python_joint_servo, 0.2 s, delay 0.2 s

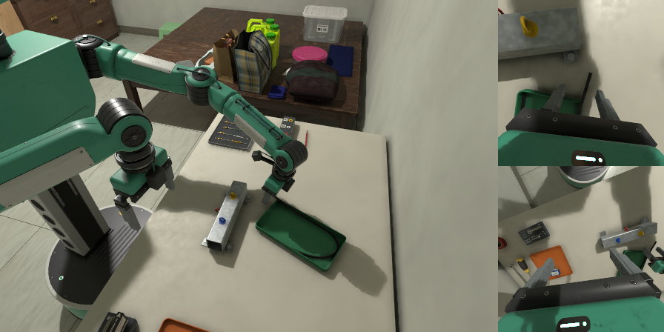R joints 105 32 -91 93 -77 96 -119, 607 -132 1090, 0 0 -100, 0 100 0, 110. L joints 84 11 -102 32 100 -93 12, 759 202 839, -26 5 -96, 17 99 1, 60. Torso joints 604. Camera 964 -413 1592, -30 65 -70, 91 42 0
right.servo_j([1.833, 0.559, -1.584, 1.619, -1.345, 1.684, -2.069])
right.gripper.move(0.110)
left.servo_j([1.465, 0.187, -1.780, 0.565, 1.754, -1.623, 0.205])
left.gripper.move(0.060)
torso.move(0.604)

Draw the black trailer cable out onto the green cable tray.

left.servo_j([1.522, 0.166, -1.749, 0.484, 1.742, -1.705, 0.146])
